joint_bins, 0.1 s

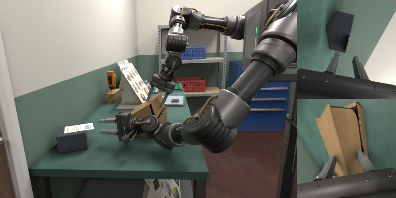R joints 104 -6 -120 100 -64 -15 106, 535 -1 135, 42 -1 -91, -91 2 -42, 59. L joints 39 25 -78 77 47 -28 -44, 714 196 79, 100 -5 -7, 6 -1 100, 35. Torso joints 809. Base. Camera 328 951 396, 24 -94 -24, -97 -23 -4

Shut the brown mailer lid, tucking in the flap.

128 128 128 128 128 128 128 136 129 129 129 130 123 124 129 82 128 128 128 128
